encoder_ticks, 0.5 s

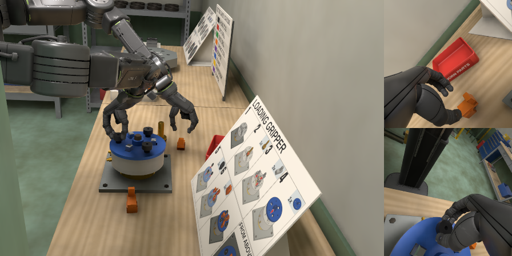R joints 91 18 -105 87 120 -71 -86, 441 4 982, 14 -9 -99, -82 55 -17, 22, tips 14 23 104, 20 57 105, 6 58 105, -8 34 48, -18 34 44. L joints 93 33 -121 86 54 -40 69, 624 157 933, 1 2 -100, -99 15 0, 32, tips 13 -17 104, 20 -62 105, 5 -61 105, -8 -34 56, -18 -32 50. Torso joints 792. Base. Camera 538 -916 1447, 10 90 -43, 99 -7 7
3081,2248,850,3037,3410,1245,1073,22,14,23,104,20,57,105,6,58,105,-8,34,48,-18,34,44,3106,2429,672,3026,2664,1596,2830,32,13,-17,104,20,-62,105,5,-61,105,-8,-34,56,-18,-32,50,792,0,0,2048

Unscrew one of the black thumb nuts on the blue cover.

3129,2303,794,3132,3375,1436,1407,22,14,22,104,20,58,105,6,59,105,-8,34,49,-18,34,44,3110,2429,669,3027,2669,1596,2828,32,13,-17,104,20,-62,105,5,-61,105,-8,-34,56,-17,-32,50,790,0,0,2048
